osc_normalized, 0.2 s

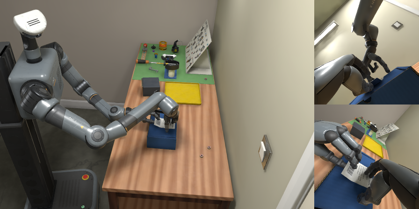R 673 -112 898, -2 -4 -100, 41 91 -5, 60, tips 17 8 123, 27 84 125, 6 84 124, -13 40 67. L 607 -72 912, 85 -18 -50, -49 10 -87, 22, tips 16 -25 124, 25 -63 125, 6 -63 125, -13 -41 63. Base. Camera 437 -1217 1893, 12 79 -61, 99 -13 3

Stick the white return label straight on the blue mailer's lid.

[0.000, 0.000, 0.000, 0.000, 0.000, 0.000, -0.30, 0.000, 0.000, 0.000, 0.000, 0.000, 0.000, 0.000, 0.000, 0.000, 0.000, 0.000, 0.000, -0.080, 0.015, 0.023, 0.000, 0.000, 0.000, 0.17, -0.001, 0.036, -0.004, 0.001, -0.016, 0.000, 0.000, -0.015, 0.000, 0.000, 0.001, 0.007, 0.000, 0.000, 0.000]
